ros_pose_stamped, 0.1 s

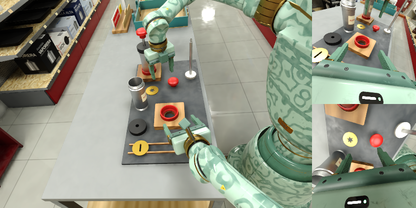R 454 -383 873, -1 1 -100, -99 -13 1, 76. L 487 -120 856, -2 -93 -37, -100 2 0, 90. Base. Camera 622 243 1383, -12 -67 -73, -94 31 -12
right_pose: {position: {x: 0.4540, y: -0.3831, z: 0.8730}, orientation: {x: 0.752, y: -0.659, z: -0.007, w: 0.003}}
right_gripper: {position: 0.0757}
left_pose: {position: {x: 0.4868, y: -0.1199, z: 0.8557}, orientation: {x: 0.580, y: -0.590, z: 0.392, w: 0.402}}
left_gripper: {position: 0.0900}
base: {forward: 0.0000, left: 0.0000, turn_left: 0.000}

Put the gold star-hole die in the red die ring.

right_pose: {position: {x: 0.4956, y: -0.4003, z: 0.8494}, orientation: {x: 0.752, y: -0.659, z: -0.002, w: 0.003}}
left_pose: {position: {x: 0.4867, y: -0.1200, z: 0.8557}, orientation: {x: 0.580, y: -0.590, z: 0.392, w: 0.402}}
base: {forward: 0.0000, left: 0.0001, turn_left: 0.000}
